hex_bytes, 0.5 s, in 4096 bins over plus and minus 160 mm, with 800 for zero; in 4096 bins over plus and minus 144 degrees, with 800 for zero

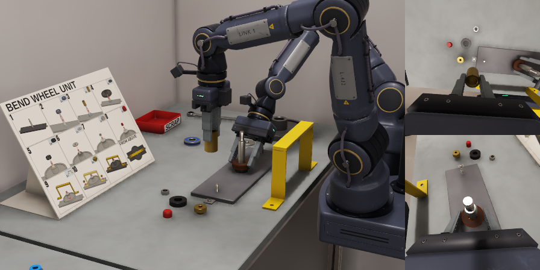R 104 626 1587, -38 76 -52, -80 1 60, 51. L 19 483 1403, 0 100 0, 45 1 89, 31. Base. Camera 1527, 0 33 94, 100 1 0

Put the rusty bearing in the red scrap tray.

A8E7F750F8008008009ED800800800800800800CD4800800800
